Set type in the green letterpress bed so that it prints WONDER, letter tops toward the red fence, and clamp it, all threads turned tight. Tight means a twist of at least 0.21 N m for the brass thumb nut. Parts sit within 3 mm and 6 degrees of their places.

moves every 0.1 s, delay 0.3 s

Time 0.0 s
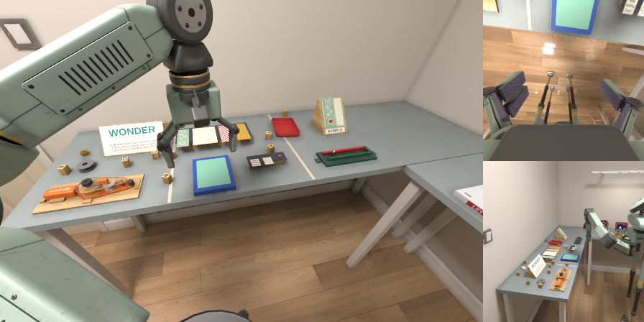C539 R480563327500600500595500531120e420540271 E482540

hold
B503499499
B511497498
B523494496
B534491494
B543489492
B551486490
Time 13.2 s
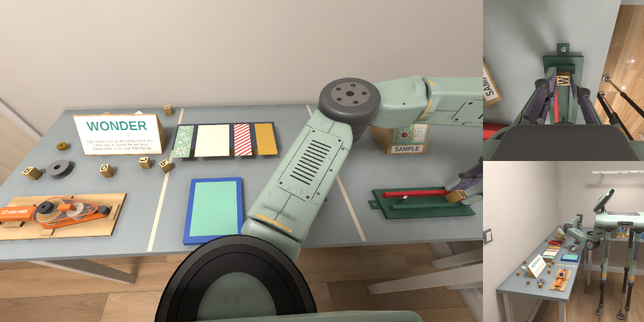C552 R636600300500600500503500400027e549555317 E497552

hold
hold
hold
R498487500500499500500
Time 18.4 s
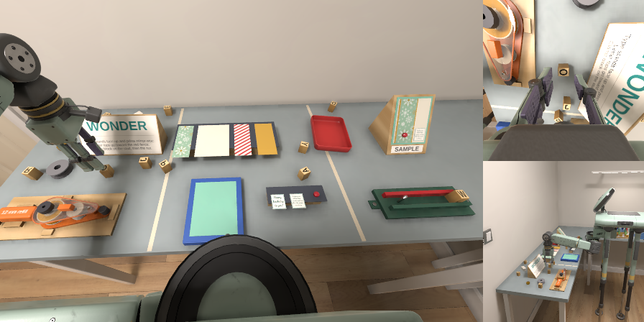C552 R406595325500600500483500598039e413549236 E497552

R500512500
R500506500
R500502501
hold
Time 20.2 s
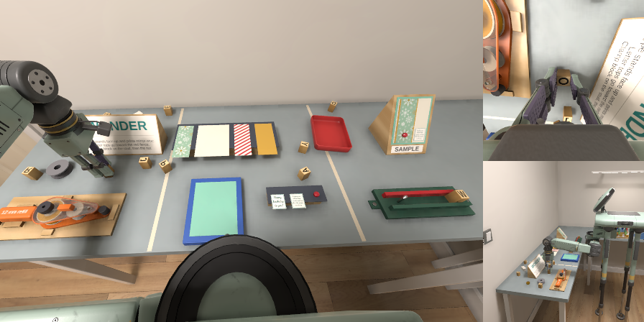C552 R406603324500600500483500598023e412554235 E497552

R538459496
R550472495
R556485494499501499500e507483499
R559493494
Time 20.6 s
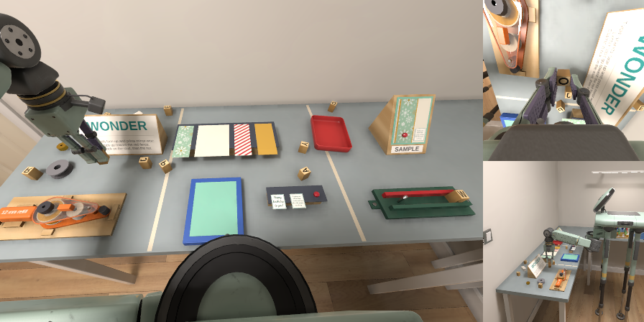C552 R414585324499600501483499599023e414546235 E497552

R561498494500501499500e499500508
R562500494500501499500e496505514
R560501494500501499500
R561501494499501499500e500497523
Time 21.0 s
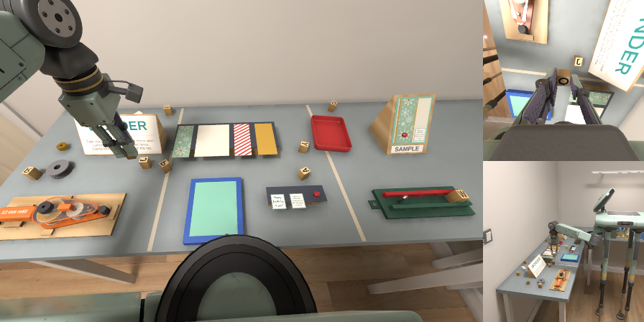C552 R438579321499600500484500599023e417538235 E497552

R562501494499502499500e500499531
R562501495e500502538
R560500494e503499541
R562500494500501499500
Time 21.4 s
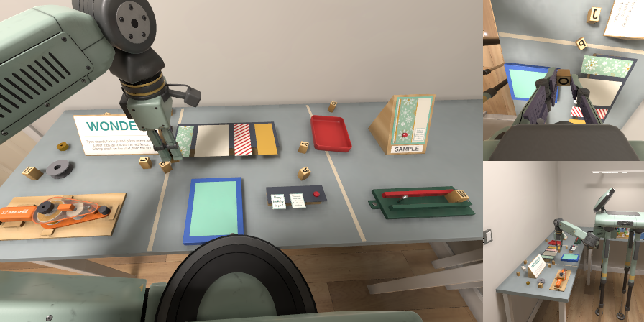C552 R465579318499600500486500599023e417537242 E497552

R561501494500502499500e514490546
R561501494e516500557
R560500495500501498500e521504563
R561500495e529504566
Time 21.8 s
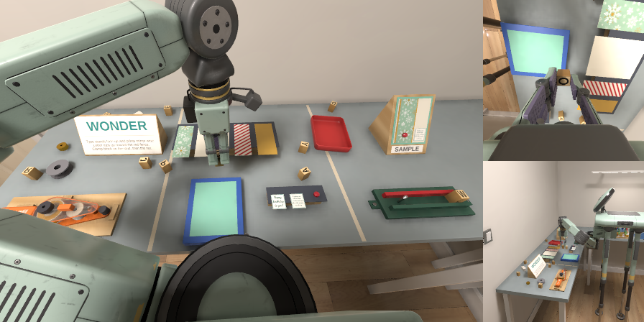C552 R491579315498600500488500599023e420534260 E497552

R562500494500501499500e538503565
R561501494500502499500e546501560
R560501495e550503556
R561500495500501499500e556504552
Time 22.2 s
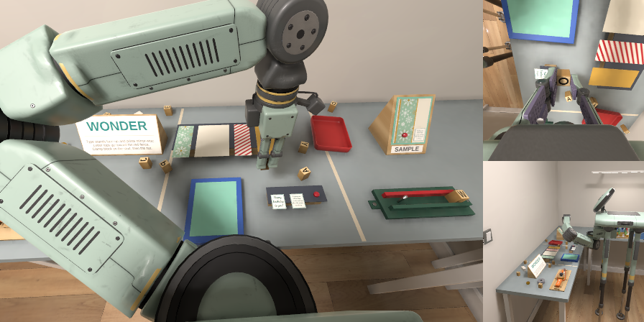C552 R518579312499600500490500599023e430534286 E497552

R562500495500501499500e561507547
R563500494500501499500e564503538
R561501494500501499500e562500527
R561500494501502499500e565505524
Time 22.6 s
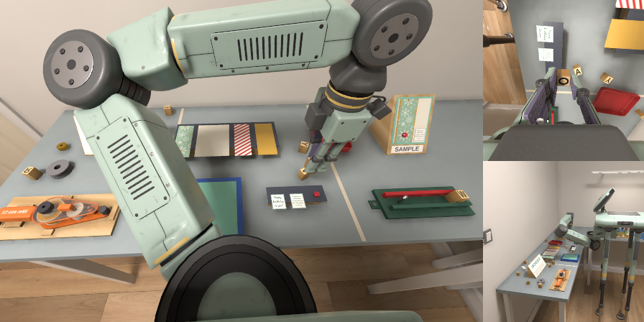C552 R544579309499600500492500600023e452534310 E497552

R562500495e564502516
R562501495500501499500
R561501494500501499500
R562500495e563509503
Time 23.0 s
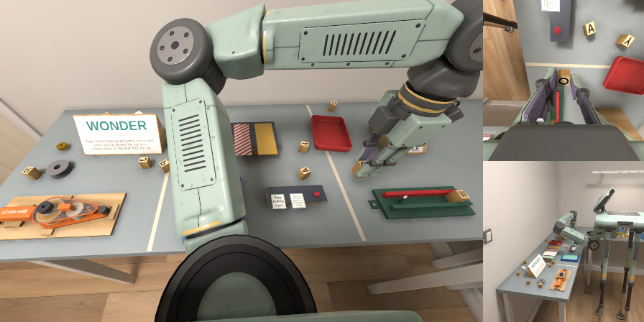C552 R571579306499600500494500600023e481535324 E497552

R562500495501501499500e563515500
R562502495
R560504495501501499500
R558507496
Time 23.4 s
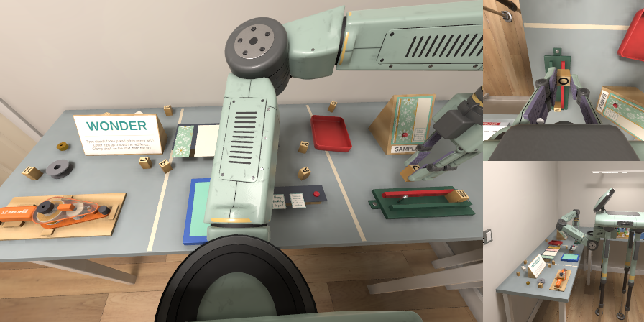C552 R597579303499600499495500600023e509536325 E497552

R549521497500501498500
R537534498
R520535500
R507528501
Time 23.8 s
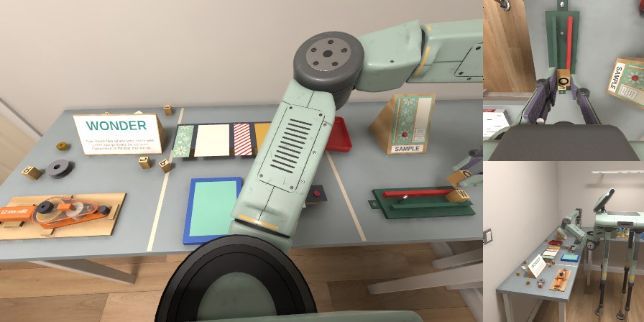C552 R623581300499600500497500600023e534538319 E497552

R500515502
hold
R500501501
hold
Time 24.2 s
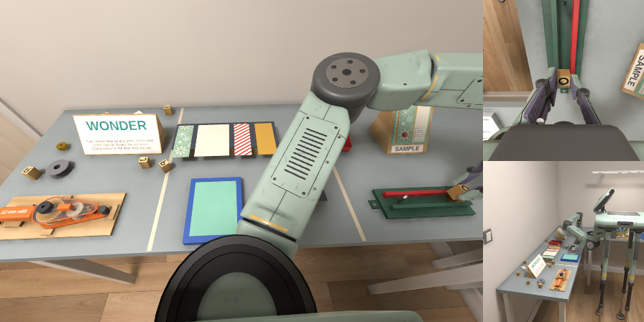C552 R630594299500600500497500600023e542545318 E497552

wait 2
R500501500
R500503500
R501505500
R501505500500501500500
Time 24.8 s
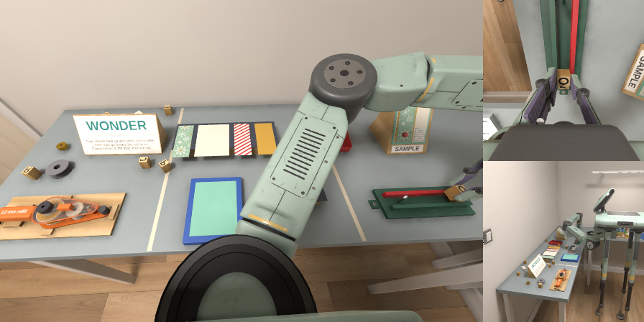C552 R630595300500600500497500600023e542545319 E497552

R501505500
R500505500
R500505500
R500505500
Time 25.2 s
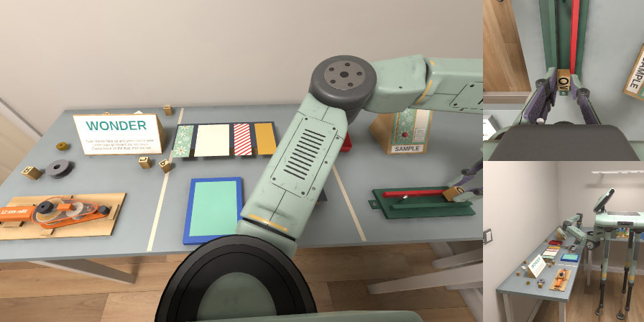C552 R630596300500600500498500600023e542546319 E497552

R501505500
R501505500
R501504500
R502502500
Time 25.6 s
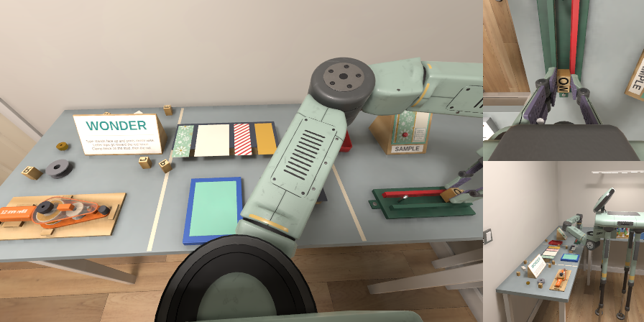C552 R630598300500600500498500600023e542547319 E497552

R502501500
hold
R501501500500500500510
R501501500500500500508
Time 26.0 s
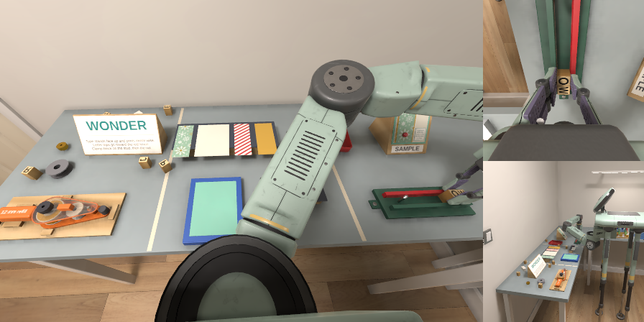C552 R631600300500600500498500600023e543548319 E497552

hold
R500500501
hold
hold
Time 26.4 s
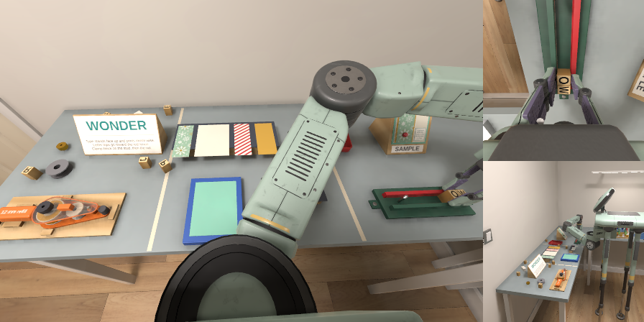C552 R631600300500600500498500600031e543548319 E497552

hold
R499486500
R496472501500501500508
R483463505
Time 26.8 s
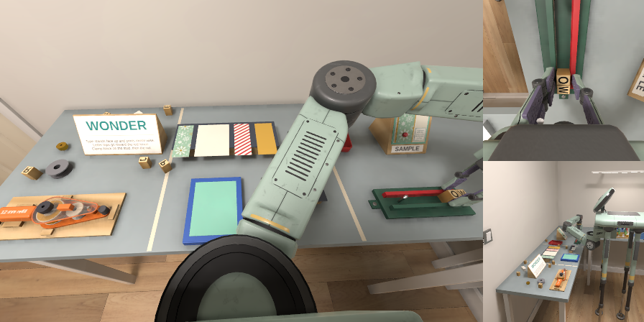C552 R631600300500600500498500600031e543548319 E497552

R467465510501501501500
R453475515501502501500
R445488517500502501500
R440496519500502501500
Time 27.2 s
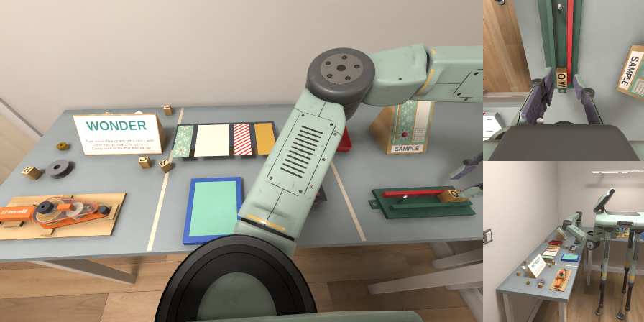C552 R626588302500600500499500600038e540543319 E497552

R440497519500502502500e443503514
R440498518500502502500
R440499518500502502500
R440498518500502502500
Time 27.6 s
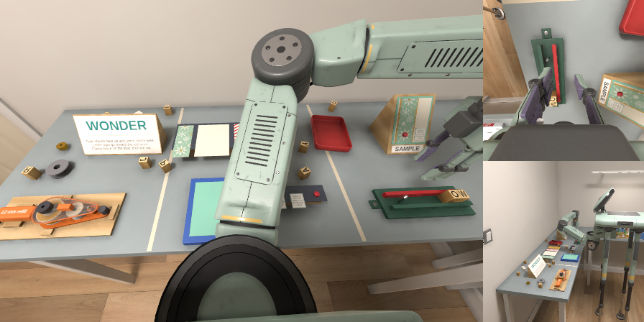C552 R602583309500600502502498600039e519539325 E497552

R439498519500503501500
R441498519500503501500
R442498518500502502500
R440498518500502502500e443498480
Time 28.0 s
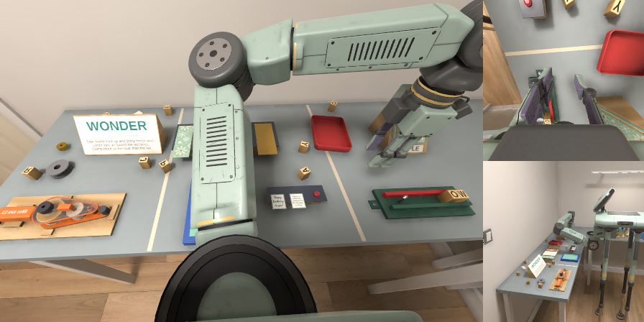C552 R576582317499600503505498600039e493541328 E497552

R440499518500503501500e443498475
R441498518501503501500e447496470
R440498519501503502500e450498468
R441497518500503502500e455500467
